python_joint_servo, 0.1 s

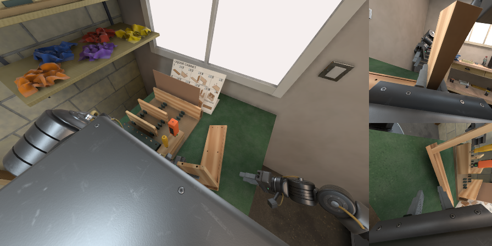R joints 42 49 -75 109 -44 1 -53, 379 -135 109, -6 73 -68, -4 68 73, 36. L joints 19 46 -102 109 31 31 24, 248 61 164, 28 -95 17, -96 -28 0, 15. Torso joints 877. Base. Head 34 55. Camera 110 40 761, 47 32 -82, 56 -83 0
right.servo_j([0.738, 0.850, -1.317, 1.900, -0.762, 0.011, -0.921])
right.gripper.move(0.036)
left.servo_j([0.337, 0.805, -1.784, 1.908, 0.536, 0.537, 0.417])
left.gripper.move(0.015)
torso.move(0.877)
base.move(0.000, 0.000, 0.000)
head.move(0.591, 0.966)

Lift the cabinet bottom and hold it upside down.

right.servo_j([0.641, 0.777, -1.284, 1.800, -0.590, 0.063, -1.043])
left.servo_j([0.330, 0.805, -1.781, 1.909, 0.544, 0.534, 0.420])
left.gripper.move(0.000)
